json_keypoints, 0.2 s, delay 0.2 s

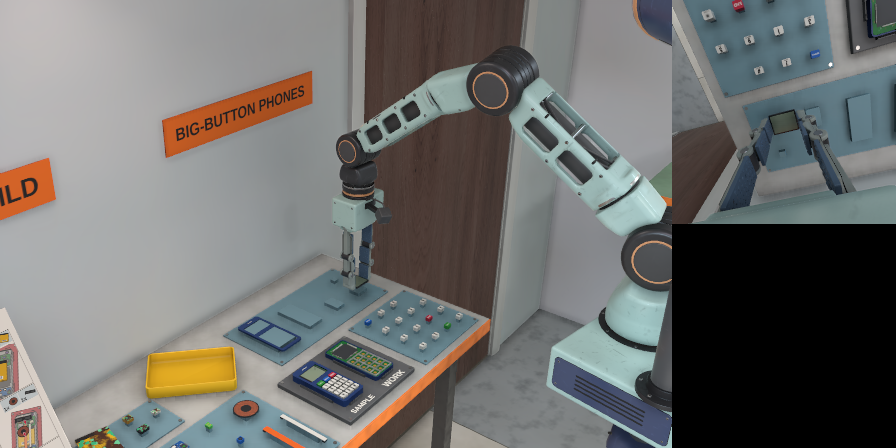R 591 124 61, 0 0 -100, -17 99 0, 39. Base. Camera -467 1121 898, 67 -59 -44, -66 -75 0
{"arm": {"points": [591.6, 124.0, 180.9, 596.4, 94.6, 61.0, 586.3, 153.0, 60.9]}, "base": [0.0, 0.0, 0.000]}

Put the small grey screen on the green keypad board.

{"arm": {"points": [528.6, 196.8, 181.9, 532.6, 170.3, 62.0, 523.6, 222.4, 61.8]}, "base": [0.1, 0.1, 0.000]}
